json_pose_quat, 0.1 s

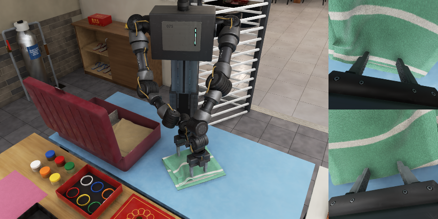R 459 59 27, 6 4 -100, 51 -86 0, 68. L 598 142 29, 7 4 -100, -51 86 0, 68. Base. Camera 1542 142 1104, -80 -14 -58, -16 99 -3
{"right": {"position": [0.459, 0.059, 0.027], "rotation": [0.011, -0.963, -0.266, -0.035], "gripper": 0.068}, "left": {"position": [0.598, 0.142, 0.029], "rotation": [0.037, -0.266, 0.963, 0.011], "gripper": 0.068}, "base": [0.000, 0.000, 0.000]}

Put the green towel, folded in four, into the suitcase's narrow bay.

{"right": {"position": [0.459, 0.059, 0.025]}, "left": {"position": [0.599, 0.143, 0.026]}}
